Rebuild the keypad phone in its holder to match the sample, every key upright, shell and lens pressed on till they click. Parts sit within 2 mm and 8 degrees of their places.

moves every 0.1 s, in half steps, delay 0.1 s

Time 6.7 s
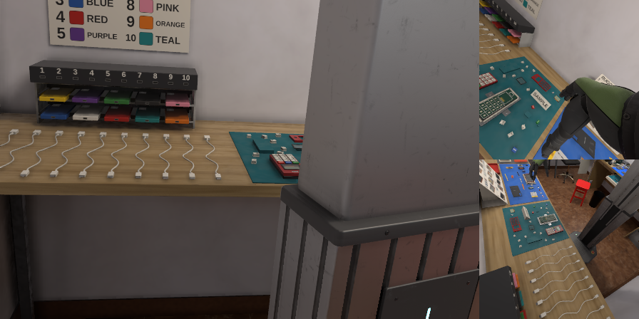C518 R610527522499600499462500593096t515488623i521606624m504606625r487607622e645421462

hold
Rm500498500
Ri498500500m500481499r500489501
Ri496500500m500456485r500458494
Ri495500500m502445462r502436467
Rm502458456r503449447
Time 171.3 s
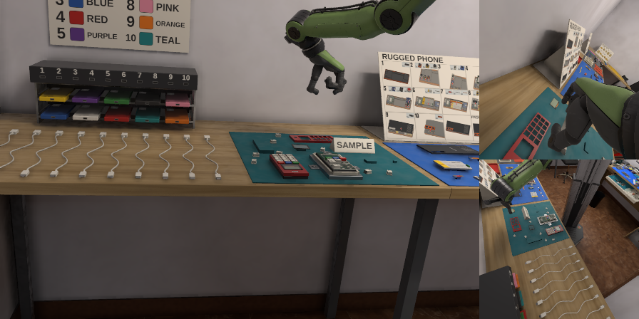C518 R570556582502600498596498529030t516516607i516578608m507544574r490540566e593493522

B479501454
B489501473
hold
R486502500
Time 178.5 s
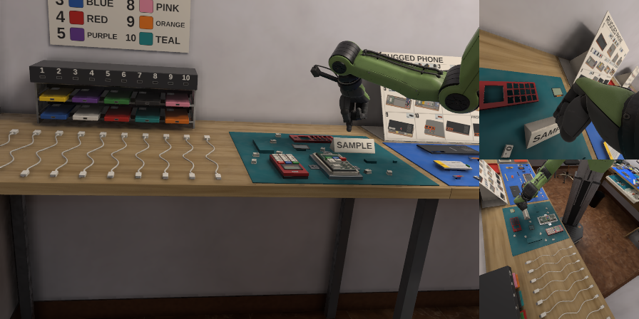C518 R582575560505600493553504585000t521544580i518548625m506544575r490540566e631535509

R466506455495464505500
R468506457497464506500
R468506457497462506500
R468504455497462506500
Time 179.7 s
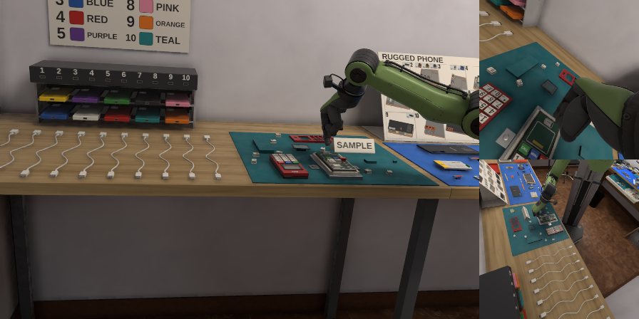C518 R563578533500600491476509597000t521544580i518548625m506544575r490540566e637545492

R485502478499486504500
R493500491500496502500
hold
hold
R500500500
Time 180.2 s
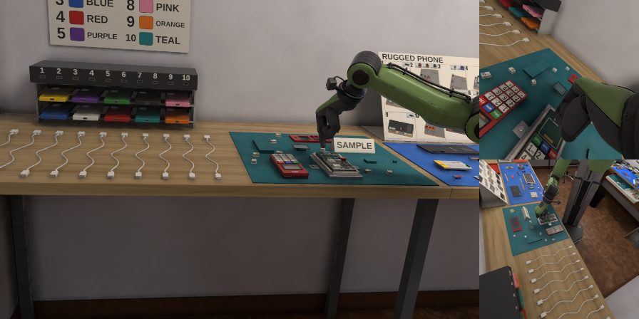C518 R560578529498600491467508594000t521544580i518548625m506544575r490540566e637547488

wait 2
R492504511
R487508520
R490510515
R495512505
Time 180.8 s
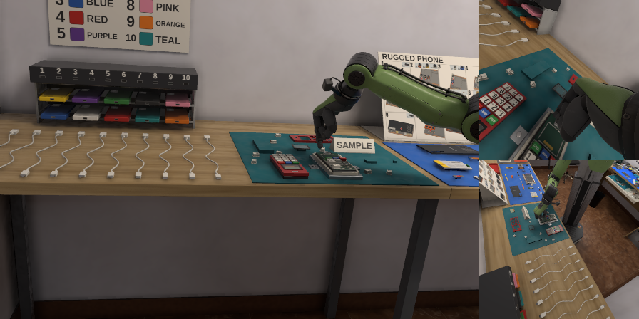C518 R558580532498600491467508594000t521544580i518548625m506544575r490540566e635546489

R498512500
R500508500
R500504500
hold
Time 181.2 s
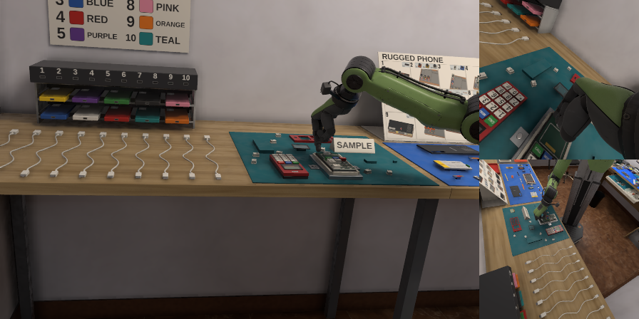C518 R558582532498600491467508594000t521544580i518548625m506544575r490540566e635547489

R502500498
R506500499
R508500499
R506500499
R504500499
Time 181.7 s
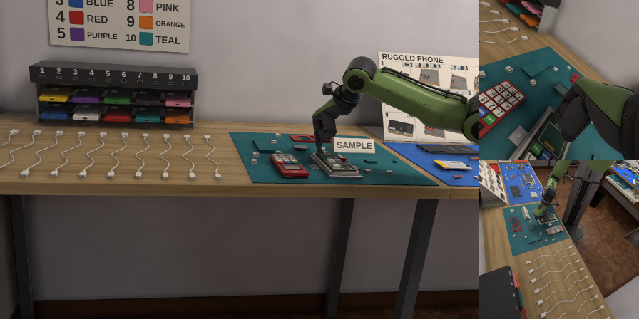C518 R559582532498600491467508594000t521544580i518548625m506544575r490540566e636547489

R504500499
R506500499502500500500
R506498499
R506500499
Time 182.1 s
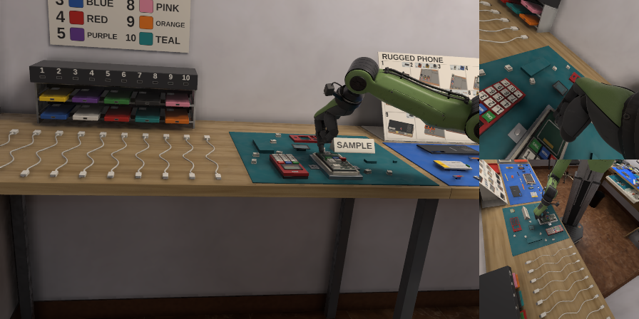C518 R560582532498600492467507594000t521544580i518548625m506544575r490540566e637546489

R506500499
hold
hold
R500498500
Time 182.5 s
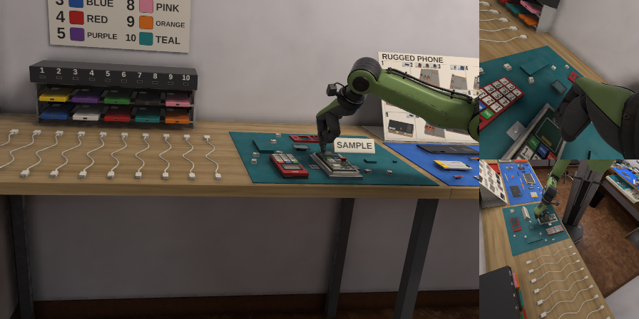C518 R561582531498600492467507594000t521544580i518548625m506544575r490540566e639546489

R498492502
R496482501502500498500
R496476499
R496484499
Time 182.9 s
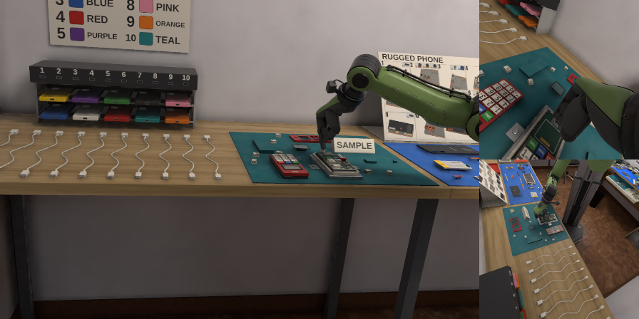C518 R561579532498600493467506594000t521544580i518548625m506544575r490540566e638546489

R498494500
hold
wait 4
R500490500
R500480500502500498500
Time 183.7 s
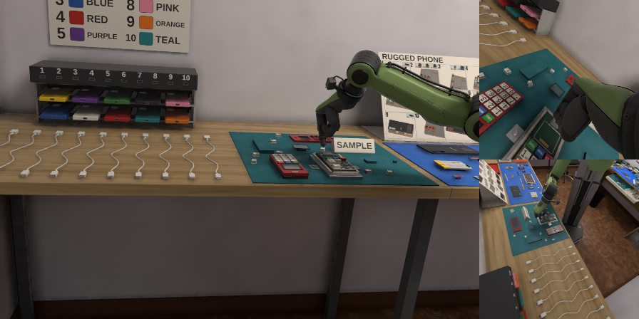C518 R561578532499600493467506594000t521544580i518548625m506544575r490540566e637546490

R500484500
hold
R500500500500500500500
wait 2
Rt499500508i498509502
Rt498492529i497528504
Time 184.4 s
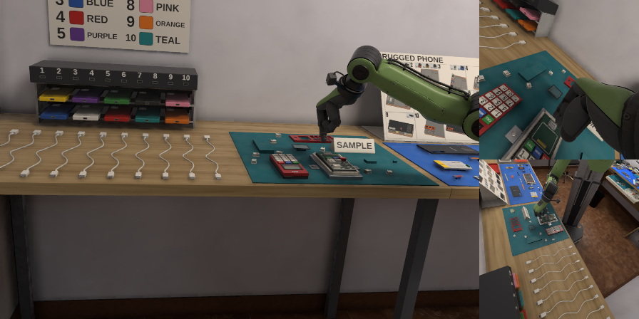C518 R561575532499600494467506594000t521544580i518548625m506544575r490540566e637546491

Rt495468543i497545502
Rt495449534i499545499
Rt496454515i500536495
Rt499471500
